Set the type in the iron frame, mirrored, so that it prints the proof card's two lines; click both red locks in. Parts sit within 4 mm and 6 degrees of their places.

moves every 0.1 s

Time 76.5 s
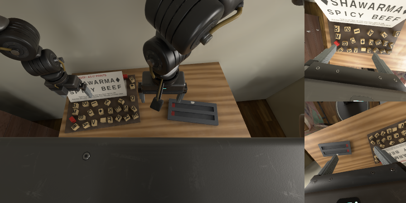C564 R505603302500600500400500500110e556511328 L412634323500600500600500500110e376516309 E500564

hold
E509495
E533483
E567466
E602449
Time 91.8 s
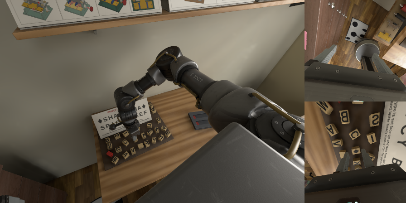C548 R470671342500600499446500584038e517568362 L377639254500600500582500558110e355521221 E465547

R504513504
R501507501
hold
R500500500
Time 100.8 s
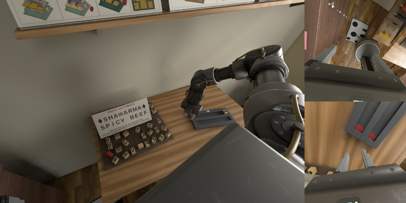C547 R552671375503600504582500442038e594562356 L377639254500600500582500558110e356521221 E465547

R434500483501480500500
R434500483501480500500
R434500483501480499500
R434500483501480499500e437505515
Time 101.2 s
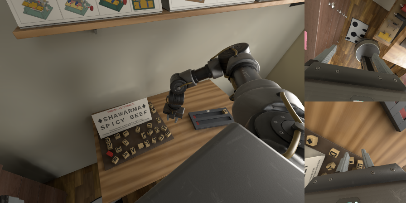C547 R526671368502600507595500468038e573565364 L377639254500600500582500558110e356521221 E465547

R433500483501479500500e435503511
R433499483501480500500
R433499482501480500500
R434499483501480500500
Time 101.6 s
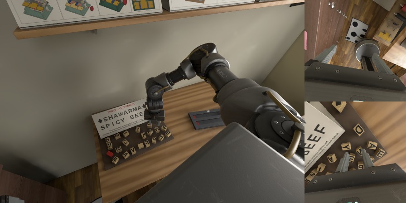C547 R498671361501600508600500496038e546567367 L378639254500600500582500558110e356521221 E465547

R434500483501480501500
R433500483501480501500e438501489
R433500483502480501500e439500485
R434499484502480501500e441501481
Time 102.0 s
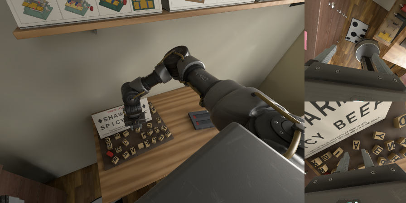C548 R471671354497599510597500524038e521568363 L377639254500600500582500558110e356521221 E465547

R441501484501482500500e448502479
R448502486501484500500e456502479
R459504489501487501500e464503481
R471507492501491501500
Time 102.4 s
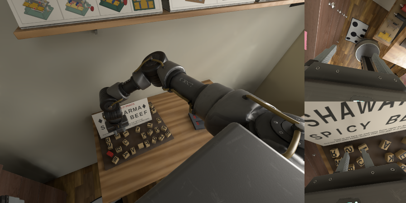C547 R449672349495599510589500546038e502569354 L378639254500600500582500558110e356521222 E465547

R484509497501495501500
R494509499
R500506501
hold
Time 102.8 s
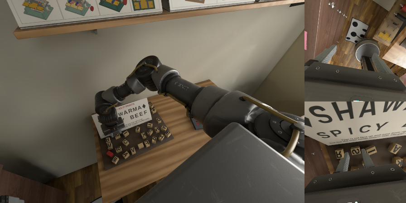C547 R445675348494599511587500550038e498571352 L378639254500600500582500558110e356521221 E465547

hold
R500500499
hold
hold
hold
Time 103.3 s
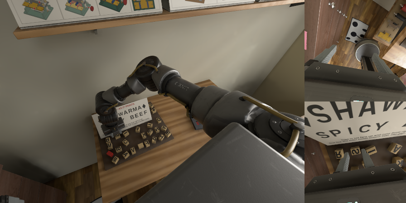C547 R445676347494599511587500550038e498571352 L378639254500600500582500558110e356521221 E465547

hold
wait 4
R501507500
R501514500
R501515500
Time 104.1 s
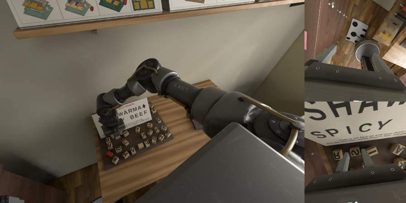C547 R445679347494599511587500550038e498573351 L378639254500600500582500558110e356521221 E465547

R500511501
R500507500
R500504499500500500483
hold
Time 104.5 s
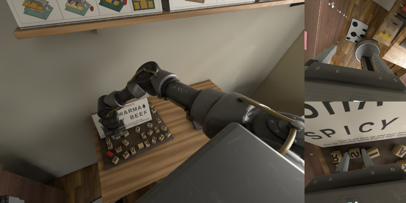C547 R445682347494599511587500550034e498576350 L378639254500600500582500558110e356521221 E465547

R500501500
hold
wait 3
R500494500
R500486500
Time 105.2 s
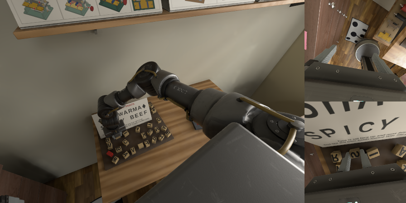C547 R446681348494599511587500550029e498576350 L378639254500600500582500558110e356521221 E465547

R503477501500501500500
R510473502500503500500
R526475507500508499500
R543482511500514499500
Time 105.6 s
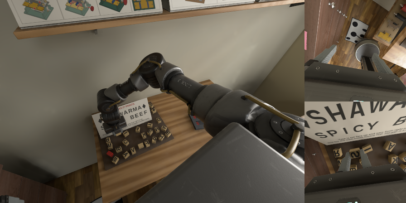C547 R450671349495599511589500545029e503569355 L378639254500600500582500558110e356521222 E465547

R557491515500518499500
R562497516500520499500e549494521
R565500516500520498500
R566500516500521498500
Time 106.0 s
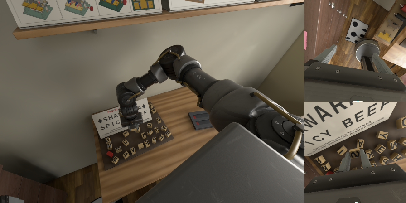C548 R474669355499599513598498520029e522566363 L377639254500600500582500558110e356521221 E465547

R566500516500521498500
R565500517500521498500
R566500517499520498500e555495505
R566500517499520498500
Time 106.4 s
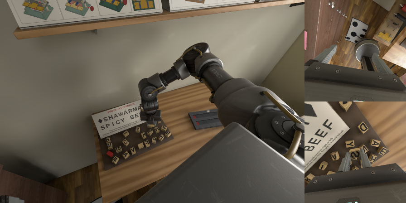C547 R501669362505599512599496491029e545566367 L378639254500600500582500558110e356521221 E465547

R566500517499521498500
R566500516500521498500
R565500516500520498500
R566500517500520498500e553494488
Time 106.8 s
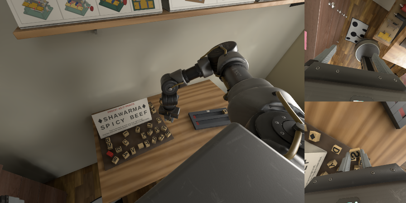C547 R528669368510599509592494462029e569564365 L378639254500600500582500558110e356521221 E465547

R566500517499521498500e550491486
R565500517499521498500
R565500516499521498500
R565500516499520499500
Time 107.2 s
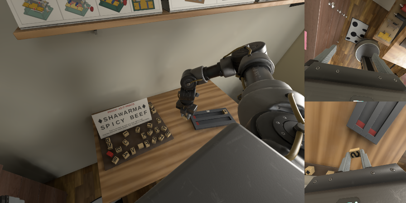C547 R554669375515599504577491437029e589562359 L377639254500600500582500558110e356521221 E465547

R566500517499521499500
R566500517499521499500
R565499517499520499500
R565499517499520498500
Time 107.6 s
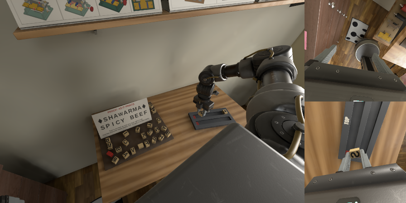C547 R581669382516599497556489418029e602561351 L377639254500600500582500558110e356521221 E465547

R565500517499521498500
R564500516499520499500e507500494
R558501515500518499500e501501499
R551502514500516499500e495506503
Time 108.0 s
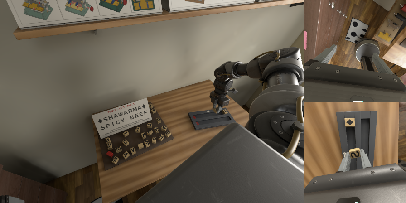C547 R604669388515598492533487407029e606562348 L377639254500600500582500558110e356521221 E465547

R539504511500513499500e493512504
R528506507500509499500e493514503
R515509503
R505509501500501500500
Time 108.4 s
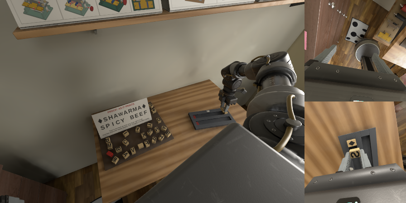C548 R620672392515598489517486402029e603566350 L377639254500600500582500558110e356521221 E465547

R500506500
hold
hold
hold
hold
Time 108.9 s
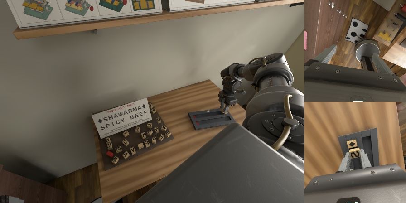C547 R620673392514598489517486402029e602568350 L377639254500600500582500558110e356521221 E465547

R498502500
R497504499
R498508499
R500511500
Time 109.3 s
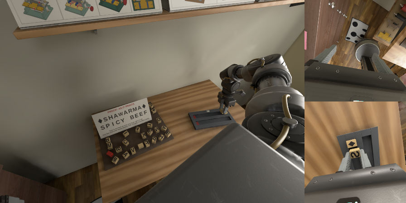C547 R619675392515598489517486402029e602569351 L378639254500600500582500558110e356521221 E465547

R500511503
R500508505501500500500
R501507504506500501500
R503507500512500502500
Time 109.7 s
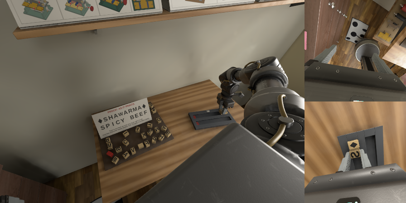C548 R620679393514599493517491402029e601571351 L378639254500600500582500558110e356521221 E465547

R504504499512500502500
R504502499506500502500
R503502500502500501500
hold
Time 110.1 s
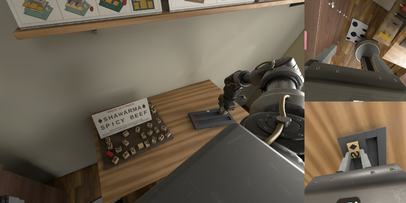C547 R620681393512599502517500402029e608569346 L377639254500600500582500558110e356521221 E465547

hold
hold
R502499499500500500510 L501499500
R502499499500500500509
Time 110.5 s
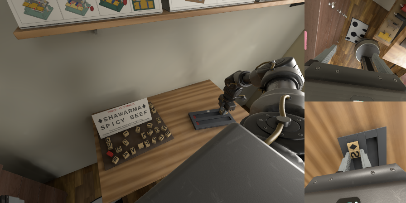C547 R620680393512599502517500402029e608568346 L378639254500600500582500558110e356521221 E465547

hold
R502498500
R500493500
R498487500 L500500499
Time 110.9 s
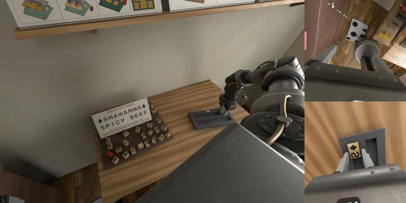C548 R621679392512599502517500401038e609568345 L377639254500600500582500558110e356521221 E465547

R491482497500495500500
R482480492500489500500
R466484485499479501500
R451490478499470502500
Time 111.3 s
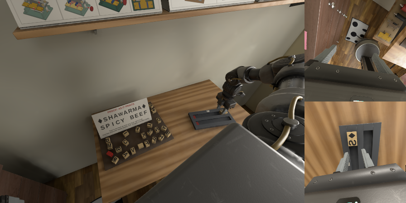C547 R611672388510599504537500407038e614562341 L377639254500600500582500558110e356521221 E465547

R441495474499464502500
R438498473499462502500
R436500473498461501500
R436501472498460501500
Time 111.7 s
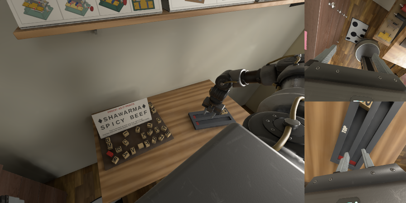C547 R586671378506600507580499440038e616561340 L377639254500600500582500558110e356521222 E465547

R436500472498460502500e484502515
R437500472498461502500e478503519
R437499473498462501500
R437500472497461500500
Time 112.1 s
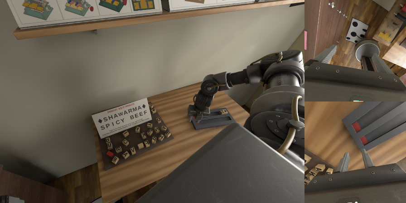C547 R560671366501600506600500491038e607563347 L377639254500600500582500558110e356521222 E465547

R436500472497460500500
R437501472497461500500e453509528
R437500472498461500500e446507528
R438500473498462499500
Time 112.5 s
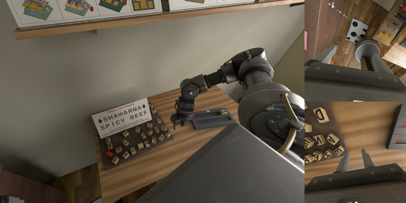C548 R534671355499600502589500546038e588567358 L377639254500600500582500558110e356521221 E465547

R442500475498465499500
R448502477498468499500
R459505482499475500500
R471508487499482500500
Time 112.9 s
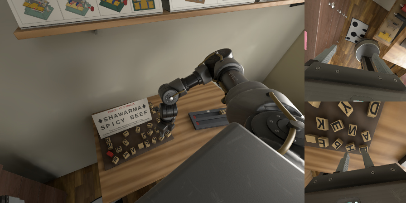C547 R516672347500600500565500576038e565571365 L378639254500600500582500558110e356521221 E465547

R485510493500490500500
R495510497
hold
R500502501
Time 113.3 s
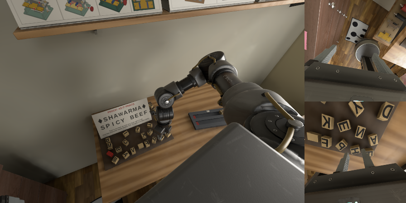C547 R512676345500600500558500581038e560573365 L377639254500600500582500558110e356521221 E465547

hold
hold
hold
R500507499
R500514499
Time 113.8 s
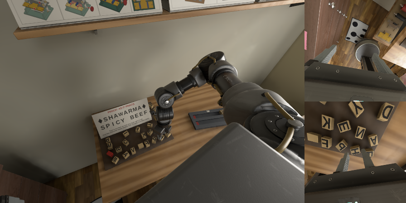C547 R512677345500600500558500581038e560574365 L378639254500600500582500558110e356521221 E465547

R500516499e495508499
R500512500
R500507500
R500503500500499500483
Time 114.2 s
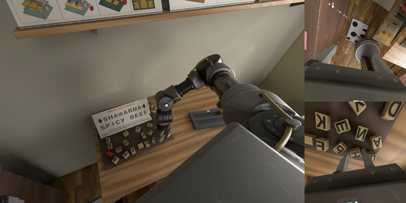C548 R512682345500600500558500581038e558577365 L378639254500600500582500558110e356521221 E465547

R500501500
R500501500
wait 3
R500501500500500500490
hold
hold
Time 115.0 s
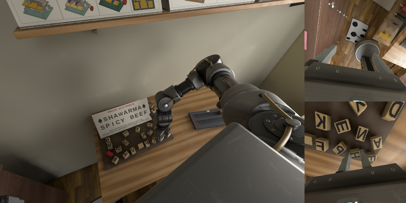C547 R512682345500600500557500582029e558577365 L378639254500600500582500558110e356521221 E465547

R500495500
R501487500500501500500
R504477502500503500500
R509471504500506500500
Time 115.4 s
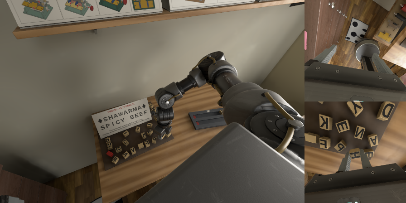C548 R513675346500600500560500580029e560574365 L378639254500600500582500558110e356521221 E465547

R524474510500516499500
R540482517501526499500
R553491524501534498500
R560497527501539498500e555487484
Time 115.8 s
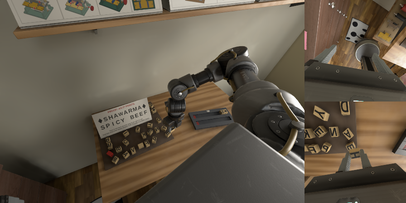C547 R530669353502600501585498552029e576567363 L378639254500600500582500558110e356521221 E465547

R563500528501541498500
R563500527501541497500
R562500527500541497500
R561500528500541497500
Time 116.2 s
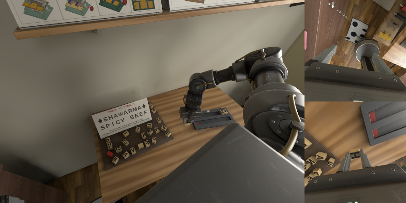C547 R555669365505600499600494495029e597564355 L378639254500600500582500558110e356521221 E465547

R561500528500540497500
R562500527500540497500
R562500527499541497500
R561500527499541498500
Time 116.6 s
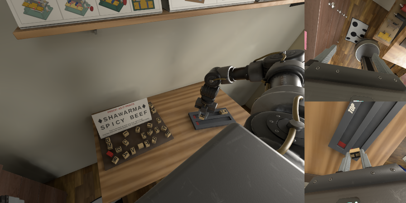C547 R580669376507600494581491442029e608562347 L377639254500600500582500558110e356521221 E465547

R560500528499540498500
R562500527498540498500e500500501
R556501525498536498500
R548502523499532498500
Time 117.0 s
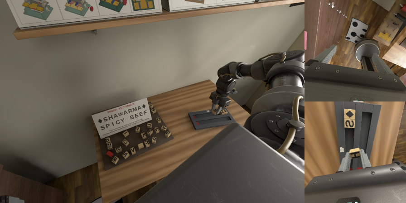C547 R604670386504599488539487409029e609562346 L377639254500600500582500558110e356521221 E465547

R539505517499526498500
R527507513500518499500
R515509507500509499500
R505509502500503500500
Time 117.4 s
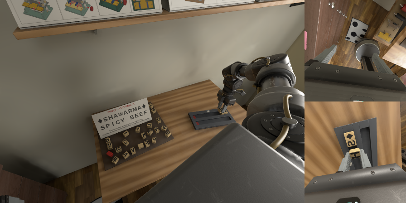C548 R614673391502599486517486402029e604567349 L377639254500600500582500558110e356521221 E465547

R500506500
R500503500
hold
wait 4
R500499499
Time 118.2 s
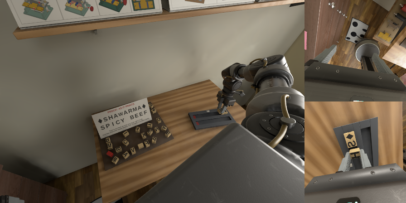C547 R614674391502599486517486402029e603569350 L377639254500600500582500558110e356521221 E465547

hold
hold
hold
R500507500
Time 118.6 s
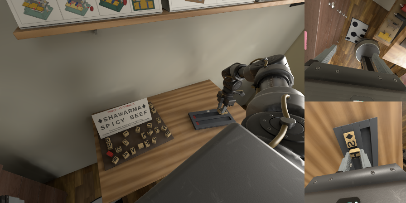C547 R614674391502599486517486402029e603569350 L377639254500600500582500558110e356521221 E465547

R500513500
R499513503
R499509506501500500500
R501508503506500501500
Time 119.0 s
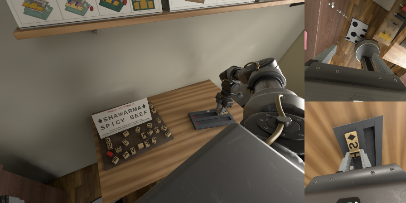C548 R614679392502599487517487402029e600572351 L378639254500600500582500558110e356521221 E465547

R503507499512500502500
R504504498512500502500
R503502499
R502501499502500501500
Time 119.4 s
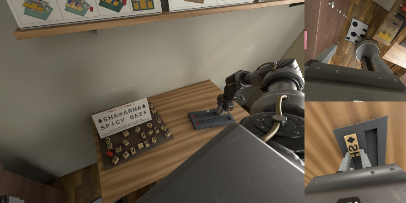C547 R615681392500600500517500401029e609569345 L377639254500600500582500558110e355521222 E465547

R501500500500500500500
hold
R501500499 L501500500
R501500499500500500510
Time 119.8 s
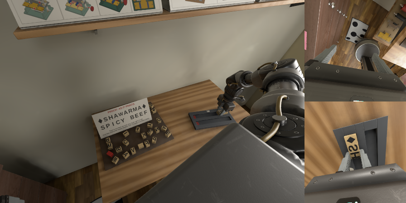C547 R615681391500600500517500401029e609569344 L378639254500600500582500558110e356521222 E465547

R501500499500500500509
R501499500
R499499500 L499500499
R499498500
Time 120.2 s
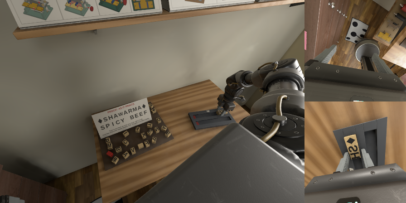C548 R615680391500600500517500401038e610569344 L378639254500600500582500558110e356521221 E465547

R499493500
R499488500 L500500500
R492482498500498500500
R482480494500496500500
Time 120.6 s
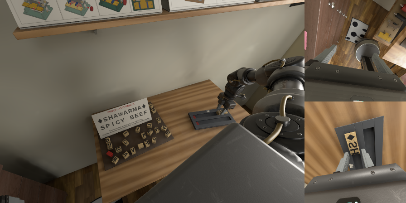C548 R613675391500600500519500402038e612566343 L377639254500600500582500558110e356521221 E465547

R464483489500491500500
R450489484500488500500
R439495482500485500500
R436498481500484500500
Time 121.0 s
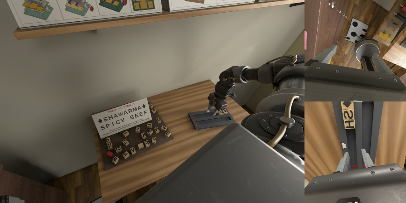C547 R593671385500600500536500407038e614563341 L377639254500600500582500558110e356521222 E465547

R433500480499483500500
R435500480499484500500e481504516
R434500479500484500500e475505520
R434500479500484501500e471504522
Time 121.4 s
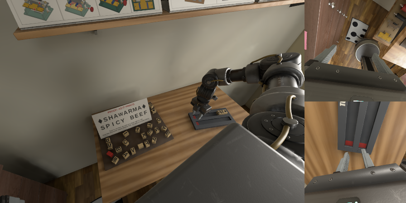C547 R566671376501600500556500417038e607564347 L377639254500600500582500558110e356521222 E465547

R435500479499483501500e466508523
R434500480499483500500
R435500480500484500500
R436500480500484500500
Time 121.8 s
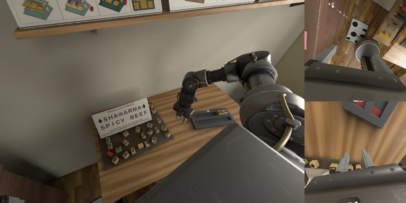C548 R539671368500600500574500433038e592568357 L377639254500600500582500558110e356521221 E465547

R441501481500485500500
R447502483500487500500e453508516
R459505487500490500500e461508511
R471508491500493500500e471507507
